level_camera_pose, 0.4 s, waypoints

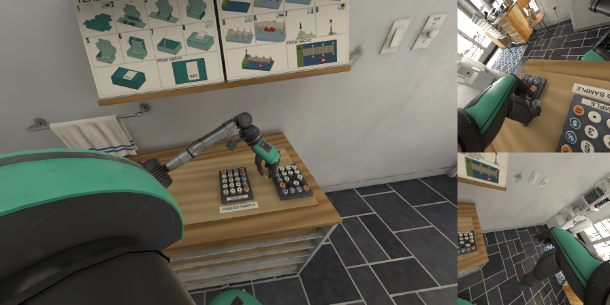R 336 2 169, 0 100 0, 68 0 74, 96, tips 15 -12 123, 21 106 124, 4 106 125, -13 107 122, -28 104 102. L 96 457 393, -1 100 0, -84 0 54, 5, tips 15 -33 124, 15 -62 125, 7 -45 63, -10 -42 56, -22 -42 51. Base. Head 43 34. Camera 1283, -7 65 76, 99 10 0
R584500292500600500568500574096t500500500i500500500m500500500r500500500l500500500 L524614348499600500416500554005t500500500i500500500m500500500r500500500l500500500 B500500500 E500500

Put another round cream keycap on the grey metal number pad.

L550616349500600501423499564000t501491497i501510497m500501501l501500501
